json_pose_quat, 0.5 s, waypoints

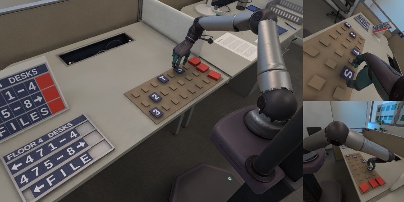R 612 -46 52, 0 0 -100, -22 97 0, 48, tips 15 15 124, 24 78 126, 6 78 125, -10 40 66, -22 39 60. Base. Camera -141 657 794, 56 -41 -72, -49 -86 10
{"arm": {"position": [0.612, -0.046, 0.052], "rotation": [0.000, -0.113, 0.994, 0.002], "gripper": 0.048, "thumb": [0.015, 0.015, 0.124], "index": [0.024, 0.078, 0.126], "middle": [0.006, 0.078, 0.125], "ring": [-0.010, 0.040, 0.066], "little": [-0.022, 0.039, 0.060]}, "base": [0.000, 0.000, 0.000]}

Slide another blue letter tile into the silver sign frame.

{"arm": {"position": [0.611, -0.044, 0.025], "rotation": [0.000, -0.104, 0.995, 0.002], "thumb": [0.015, 0.016, 0.124], "index": [0.023, 0.078, 0.126], "little": [-0.021, 0.039, 0.059]}}
